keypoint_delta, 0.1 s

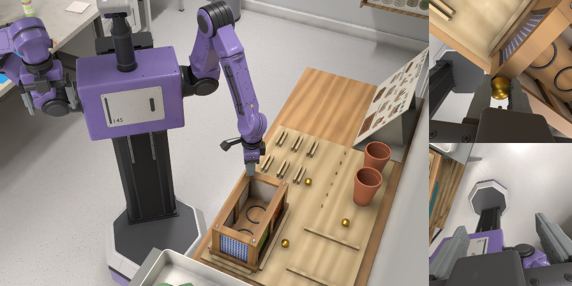R -432 854 974, 0 100 0, -98 0 -21, 94. L 102 1282 1125, 1 100 0, 3 0 -100, 26. Base. Camera 1454, -1 72 70, 100 1 0

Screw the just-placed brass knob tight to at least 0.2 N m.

R499500500 L500500501485500530513500469 B500500500
